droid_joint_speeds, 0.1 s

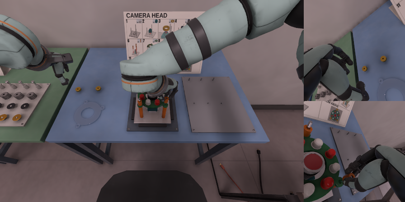R joints 121 30 -101 114 -127 117 -61, 401 -50 148, 2 -3 -100, 57 -82 3, 7, tips 13 26 105, 20 44 105, 5 49 106. L joints 92 91 -76 133 96 -95 116, 447 285 203, 0 -1 -100, -94 -34 0, 25, tips 13 -13 91, 13 -66 91, 5 -36 63. Torso joints 251. Base. Head 0 48. Camera 131 2 509, 58 0 -82, 0 -100 0

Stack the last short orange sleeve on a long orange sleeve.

[0.00, 0.00, 0.00, 0.00, 0.00, 0.00, 0.00, 1.00, 0.000, 0.000, 0.000, 0.000, 0.000, 0.000, 0.000, 0.000, 0.000, 0.00, 0.00, 0.00, 0.00, 0.00, 0.00, 0.00, 0.69, 0.000, 0.000, 0.000, 0.000, 0.000, 0.000, 0.000, 0.000, 0.000, 0.000, 0.000, 0.000, 0.00, 0.00, 0.00]
